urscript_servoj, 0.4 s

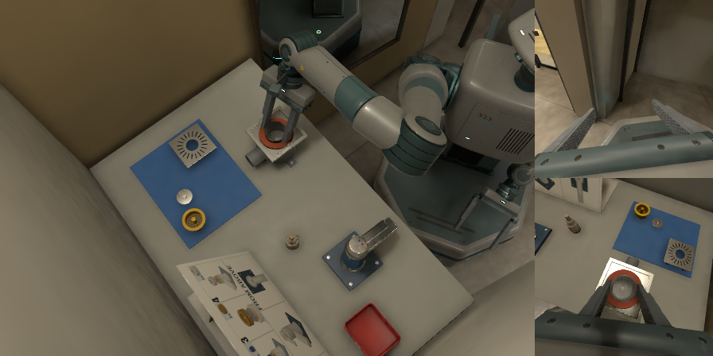R joints 128 -9 75 126 71 89 -105, 356 -541 927, 38 -11 -92, -28 -96 0, 58. L joints -45 24 -38 120 -75 -31 -89, 233 110 350, 84 -21 -50, -11 -97 23, 128. Torso joints 401. Base. Camera 900 -233 2150, -31 -21 -93, -39 92 -7
servoj([2.2317, -0.1493, 1.3166, 2.2023, 1.2420, 1.5451, -1.8402]) # right
rq_move(139) # right
servoj([-0.7797, 0.4183, -0.6614, 2.0920, -1.3012, -0.5488, -1.5559]) # left
rq_move(0) # left
set_torso([0.401])
set_base([0.000, 0.000, 0.0000])

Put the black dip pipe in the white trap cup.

servoj([2.2191, -0.1442, 1.3304, 2.2243, 1.2624, 1.5333, -1.8613]) # right
rq_move(154) # right
set_base([0.000, 0.000, 0.0004])
